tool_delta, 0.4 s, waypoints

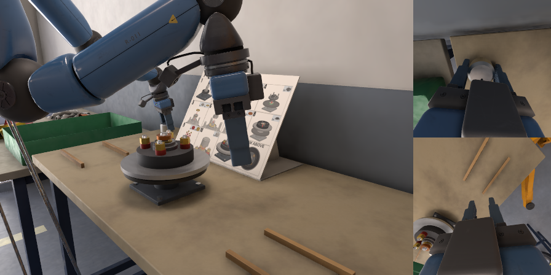R 48 154 470, 16 99 0, -6 1 -100, 31. L -173 319 1361, 18 98 9, 43 0 -90, 57. Base. Camera 341, -1 26 96, 100 2 0

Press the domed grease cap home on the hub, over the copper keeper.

R500500500 L496533463500500499490 B500500500
